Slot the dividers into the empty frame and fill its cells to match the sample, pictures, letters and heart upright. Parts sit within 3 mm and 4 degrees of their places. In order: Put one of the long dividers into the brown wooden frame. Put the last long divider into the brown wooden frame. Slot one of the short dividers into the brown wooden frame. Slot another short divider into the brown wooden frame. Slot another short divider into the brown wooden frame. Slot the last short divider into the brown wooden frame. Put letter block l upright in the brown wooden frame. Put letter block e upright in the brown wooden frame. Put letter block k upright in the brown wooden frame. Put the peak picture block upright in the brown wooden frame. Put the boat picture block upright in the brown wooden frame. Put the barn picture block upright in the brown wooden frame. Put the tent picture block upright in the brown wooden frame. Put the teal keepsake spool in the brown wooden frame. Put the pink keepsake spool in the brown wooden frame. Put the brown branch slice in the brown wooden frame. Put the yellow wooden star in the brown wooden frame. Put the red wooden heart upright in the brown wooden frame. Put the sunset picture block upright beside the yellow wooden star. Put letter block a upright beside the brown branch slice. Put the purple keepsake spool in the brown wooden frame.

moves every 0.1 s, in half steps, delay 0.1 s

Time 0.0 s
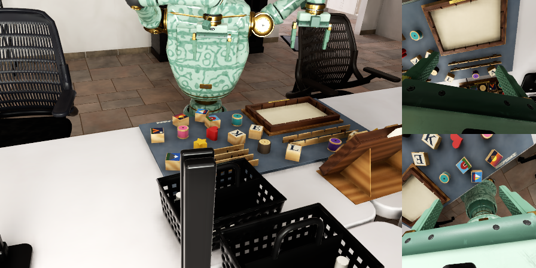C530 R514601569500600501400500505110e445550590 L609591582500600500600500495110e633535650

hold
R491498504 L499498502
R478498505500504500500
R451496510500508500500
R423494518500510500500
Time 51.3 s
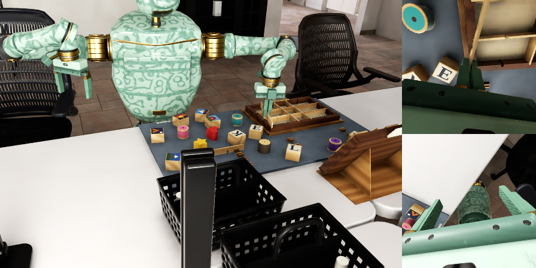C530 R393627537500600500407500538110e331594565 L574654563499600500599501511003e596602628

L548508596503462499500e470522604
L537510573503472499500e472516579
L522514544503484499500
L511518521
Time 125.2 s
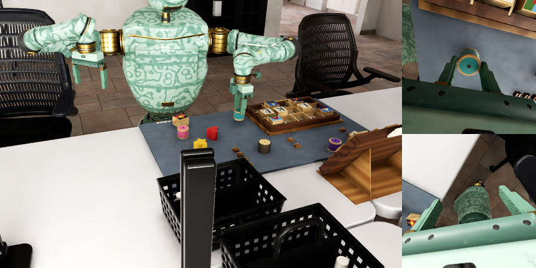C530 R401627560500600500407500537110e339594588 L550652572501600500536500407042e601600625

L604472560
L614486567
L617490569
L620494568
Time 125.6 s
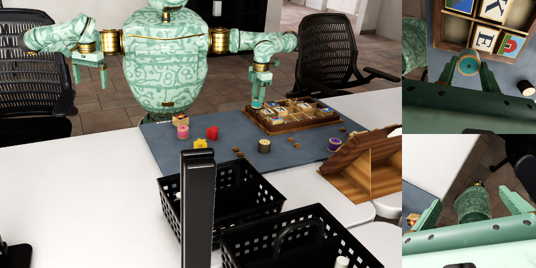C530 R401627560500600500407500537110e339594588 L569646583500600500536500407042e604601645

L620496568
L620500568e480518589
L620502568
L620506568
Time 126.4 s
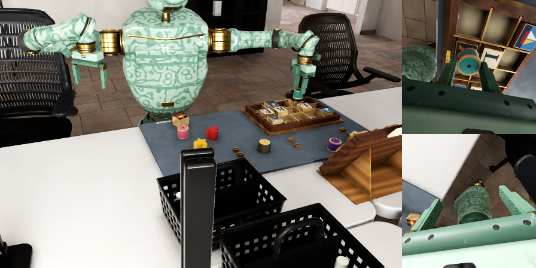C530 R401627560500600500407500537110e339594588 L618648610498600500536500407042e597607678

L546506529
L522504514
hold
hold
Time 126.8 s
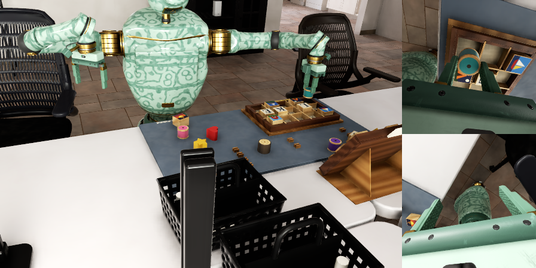C530 R401627560500600500407500537110e339595587 L628649616499600500536500407042e596609679

hold
L500512500
L501526503
L501538503
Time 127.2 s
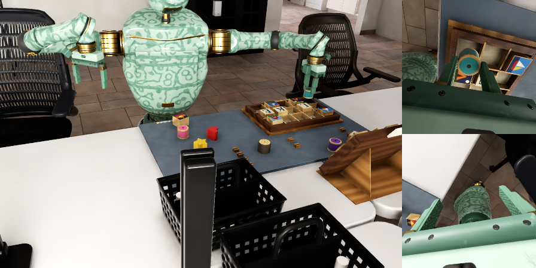C530 R401627560500600500407500537110e339595587 L629650617499600500536500407042e596609680

L501542503
L500536500
L500526500
L500516500
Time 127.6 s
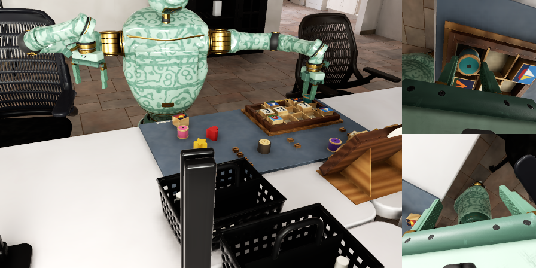C530 R401627560500600500407500537110e339595587 L629659617499600500536501407042e596611680

L499508502500500500510
L499502502500500500504
L500500500
hold
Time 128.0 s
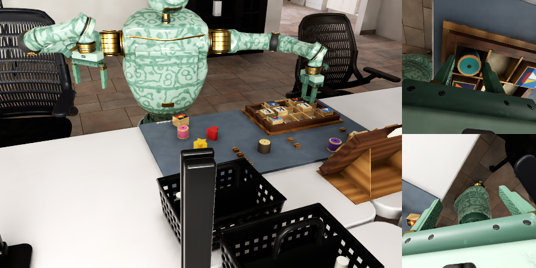C530 R401627560500600500407500537110e339595587 L629661617499600500536501407046e596611681

hold
hold
L499480502e501504498
L497466501
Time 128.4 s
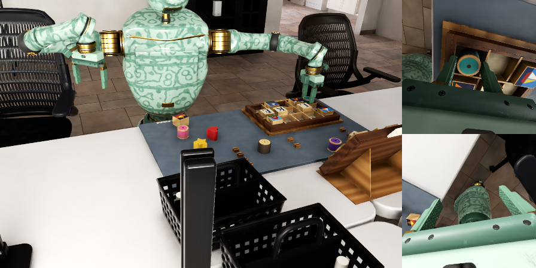C530 R401627560500600500407500537110e339595587 L629661617499600501536501407046e596611681

L485468493
L470482484500500500516
L444488469
L417492455
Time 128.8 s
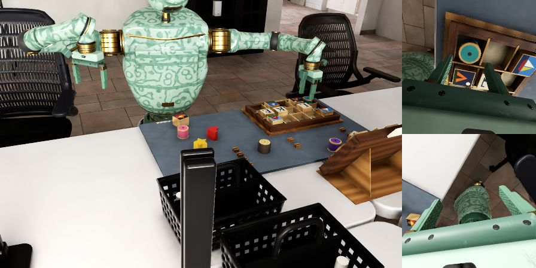C530 R401627560500600500407500537110e339594588 L622655613500600500536500407062e596609680

L399492443e513488475
L387492436e519492462
L382492436
L381494437
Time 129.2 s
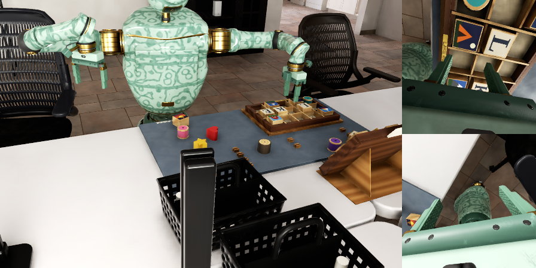C530 R401627560500600500407500537110e339594588 L603653602500600500536500407062e598607675

L382496436
L382496436
L381496435
L382496436
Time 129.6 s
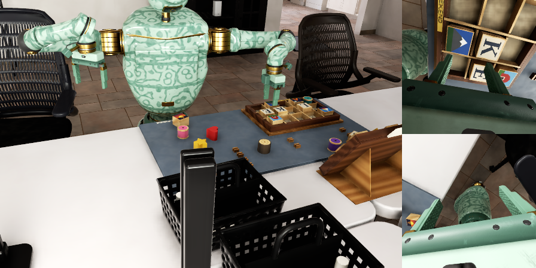C530 R401627560500600500407500537110e339594588 L578652589501600501536500407062e603603658

L382496436
L382500436e489480368
L381500435498500503500e474474365
L381500435
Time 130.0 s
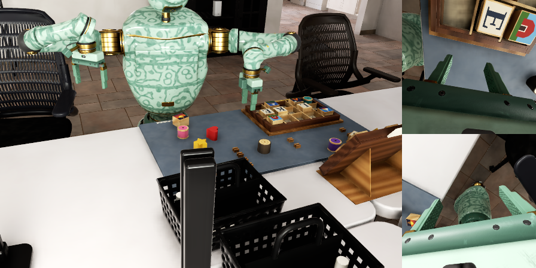C530 R401627560500600500407500537110e339594588 L550652573501600501537500407062e601598624

L382502436
L382504436
L383504434501500503500
L382504433
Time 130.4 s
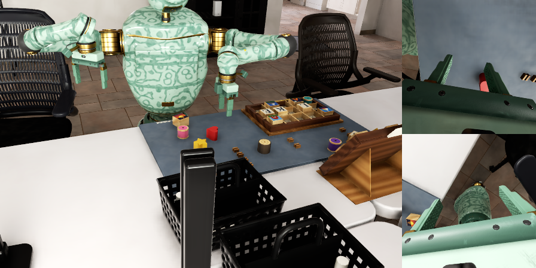C530 R401627560500600500407500537110e339594588 L529653561502600501537500407062e591595603

L382506433
L382508436
L391506441
L404506447
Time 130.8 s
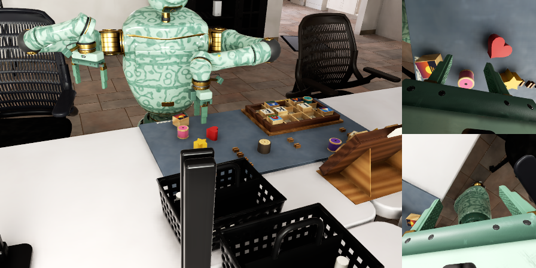C530 R401627560500600500407500537110e339594588 L504655548501600502537501407062e570594582

L430504461
L457502475
L480500487
hold
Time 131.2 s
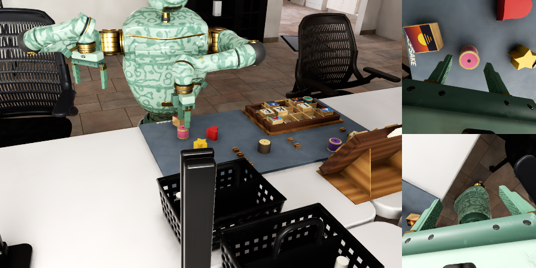C530 R401627560500600500407500537110e339594588 L491655541501600501537501407062e555595574

hold
hold
L502508501
L502520501
L502528501
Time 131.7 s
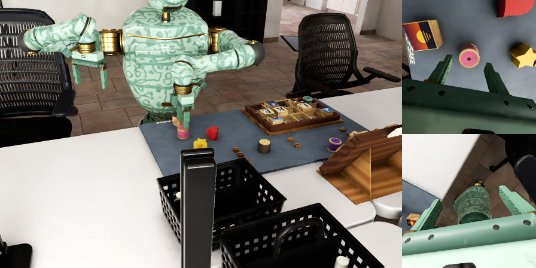C530 R401627560500600500407500537110e339594588 L491656540501600501537500407062e555596573

L502526501
L502518501
L500508500500500500460
L499504502500500500460
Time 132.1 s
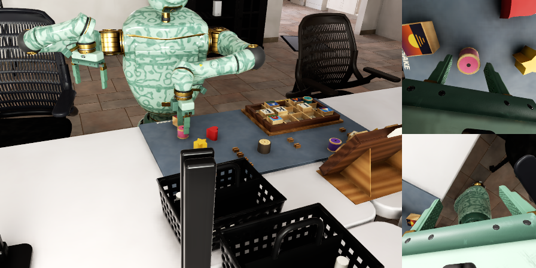C530 R401627560500600500407500537110e339594588 L492661540501600501537500407062e555599573

L499500502500500500460
L499500502500500500490
L501498503500500500490
L503480502500500500490
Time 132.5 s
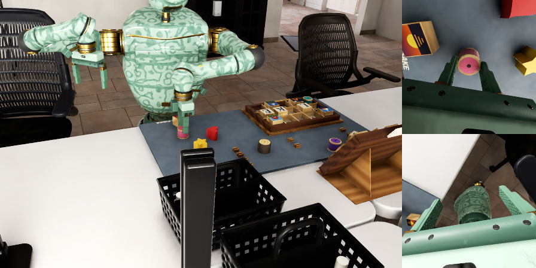C530 R401627560500600500407500537110e339594588 L491662540501600501537500407042e555599573

L511458505
L531438510
L555430518
L585448527
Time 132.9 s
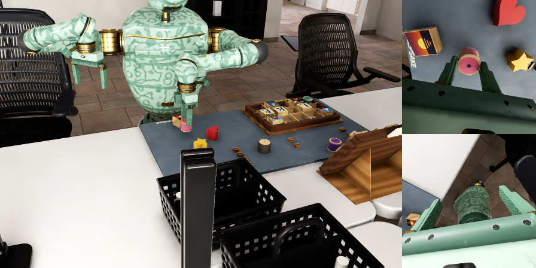C530 R401627560500600500407500537110e339594588 L498651542500600500537500407042e561592577

L608472535
L619488539
L624492540501500498500
L624492540
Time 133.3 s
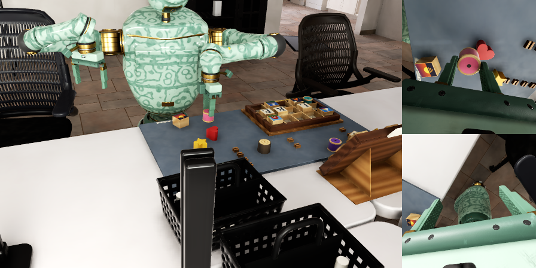C530 R401627560500600500407500537110e339594588 L518647549500600500537500407042e576591587

L624492540
L624494540
L624496540
L624496540
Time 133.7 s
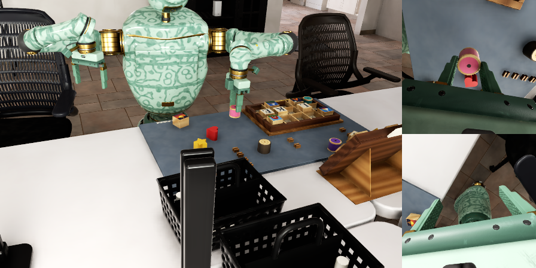C530 R401627560500600500407500537110e339594588 L547645558500600500537500407042e596594611

L625498541
L627500539
L627502539
L625504541
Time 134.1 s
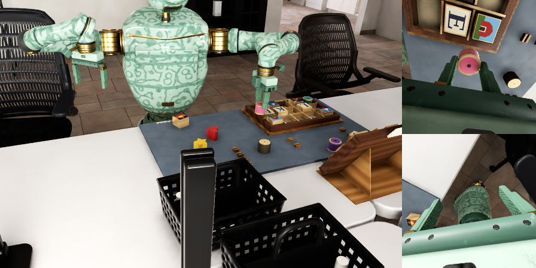C530 R401627560500600500407500537110e339594588 L570645565499600501536501407042e602597627

L625504541
L625506541
L625506538
L627508539499500497500
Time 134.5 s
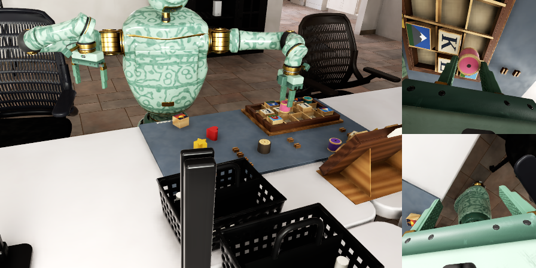C530 R401627560500600500407500537110e339594588 L596646573498600501536501407042e604600643

L622508539
L607506536
L588506529
L558506520
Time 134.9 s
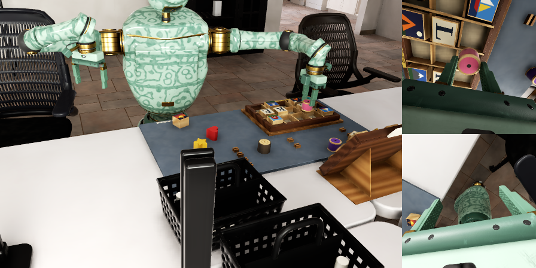C530 R401627560500600500407500537110e339594588 L620648580498600500536501407042e604602650

L531504510
L514500504
hold
hold
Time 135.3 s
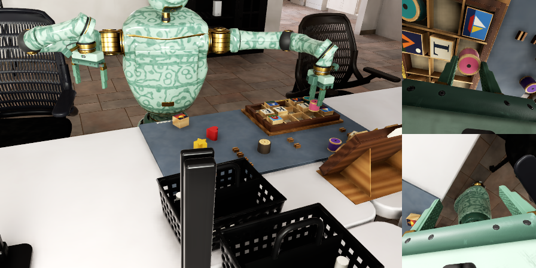C530 R401627560500600500407500537110e339594588 L626649582499600500536501407042e604602650

L499500502
L499502502
L499512502
L498524499
L498538499
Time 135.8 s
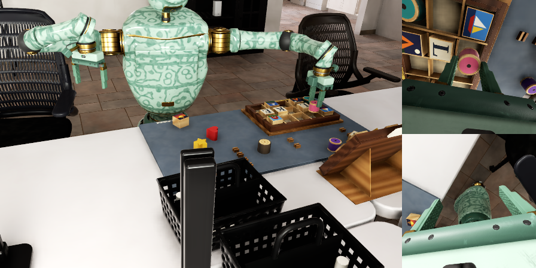C530 R401627560500600500407500537110e339594588 L626651582499600500536501407042e604602651

L498544499
L499536502
L499526502
L499514502
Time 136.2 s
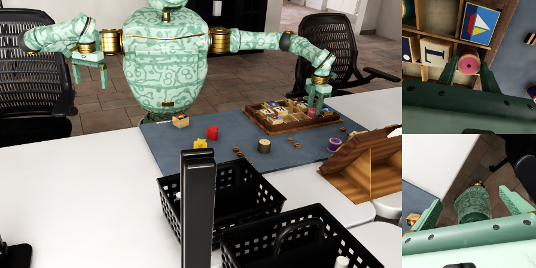C530 R401627560500600500407500537110e339594588 L626659582499600501536501407042e604603651

L500506500500500500510
L500504500500500500504
L500502500
hold
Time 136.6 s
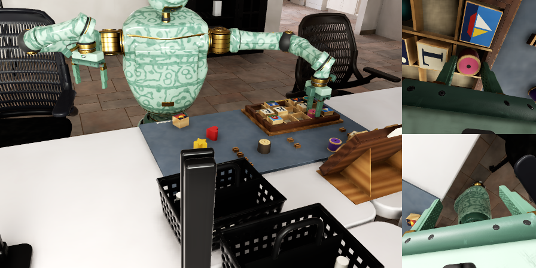C530 R401627560500600500407500537110e339594588 L626661582499600501536501407046e604603651

hold
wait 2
L499482502
L498466499
L490470489
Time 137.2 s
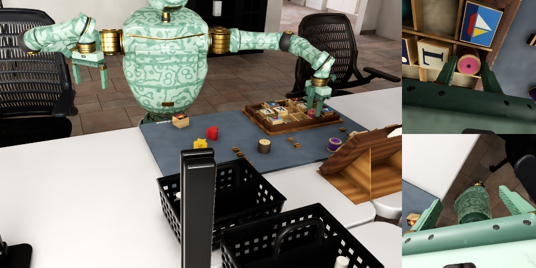C530 R401627560500600500407500537110e339594588 L626658582499600500537501407046e604603651

L477482476501500498518
L454488452
L433488430
L418488416e498490428
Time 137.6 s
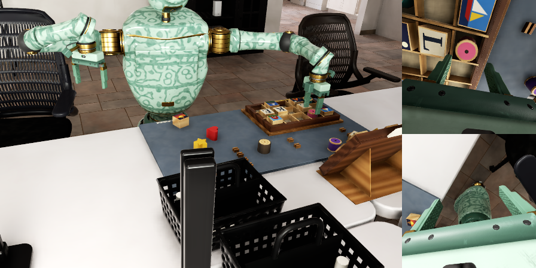C530 R401627560500600500407500537110e339594588 L621655577500600501537501407064e604602647

L409488408e492484415
L407488404e486484406
L409496405499500502500e479490402
L410500403e471490404
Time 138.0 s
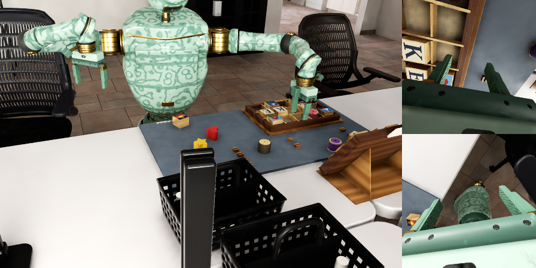C530 R401627560500600500407500537110e339594588 L602652557501600501537501407064e602600629

L410502403
L407506404
L409512405
L416514412
